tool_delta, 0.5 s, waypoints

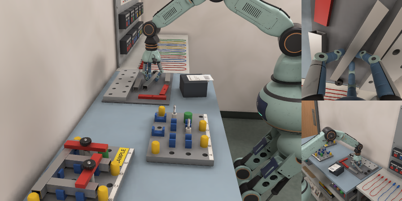R 1 488 1367, -1 100 0, -94 -1 33, 29, tips 0 -28 147, 12 10 148, -21 13 146. Base. Camera 1370, 0 41 91, 100 0 0

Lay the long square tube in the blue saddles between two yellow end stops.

R500500500500500500476t500513495i481486488m514491494 B500500500
